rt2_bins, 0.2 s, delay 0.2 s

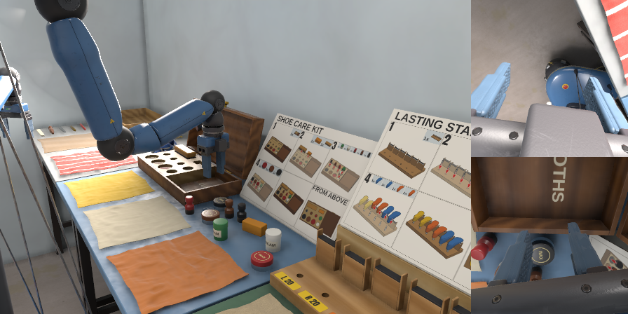R 384 -481 95, 0 0 -100, 83 -56 0, 45. L 518 339 138, 0 0 -100, 0 -100 0, 94. Base. Camera -808 -805 548, 93 20 -31, 21 -98 0

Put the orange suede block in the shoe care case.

0 103 107 127 129 129 131 132 128 128 128 128 128 128 0 128 128 128
